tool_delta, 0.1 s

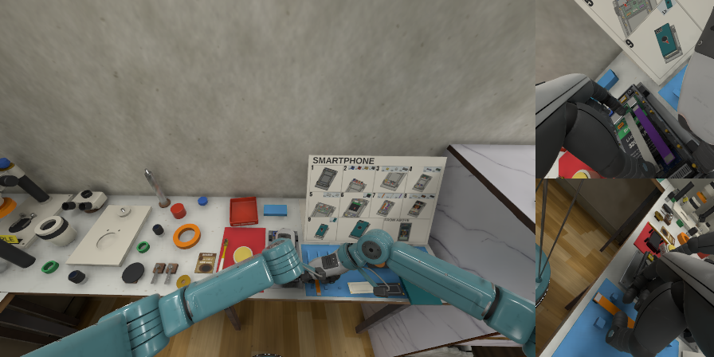R 147 636 217, 0 100 1, -100 0 2, 6, tips 18 32 106, 18 62 108, 6 43 74. L 53 595 283, 0 100 1, -8 1 -100, 48, tips 15 -4 125, 15 -90 126, 6 -44 74. Base. Camera 646, 0 70 72, 100 0 0

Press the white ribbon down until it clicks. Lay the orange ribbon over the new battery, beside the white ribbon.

R500501503500500500499t500500500i500500500m500500500 L499500505500500499501t500500500i500500500m500500500 B500500500
